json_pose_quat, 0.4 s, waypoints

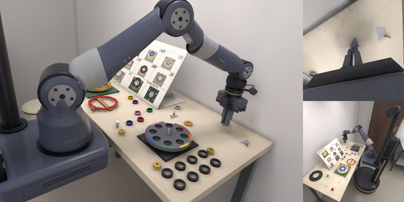R 634 -186 40, -1 0 -100, -16 -99 1, 8. Base. Camera -108 -571 468, 59 68 -43, 78 -62 9
{"arm": {"position": [0.634, -0.186, 0.040], "rotation": [0.002, 0.997, -0.082, -0.003], "gripper": 0.008}, "base": [0.000, 0.000, 0.000]}

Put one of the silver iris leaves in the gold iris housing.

{"arm": {"position": [0.605, -0.134, 0.085], "rotation": [0.003, 0.993, -0.118, -0.003], "gripper": 0.000}}
